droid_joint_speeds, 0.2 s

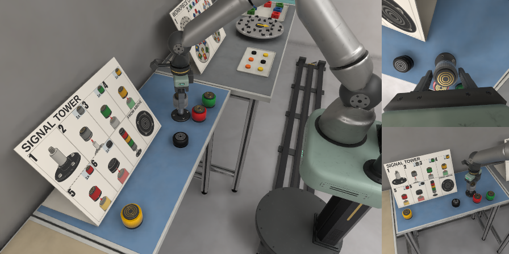R joints 7 39 18 93 -15 50 -11, 600 58 84, 0 0 -100, 46 -89 0, 65. Torso joints 489. Camera 282 805 736, 25 -67 -70, -93 -36 1

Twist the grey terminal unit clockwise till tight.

[0.43, 0.11, 0.63, 0.00, -0.52, 0.10, -1.86, 0.41, -0.003]
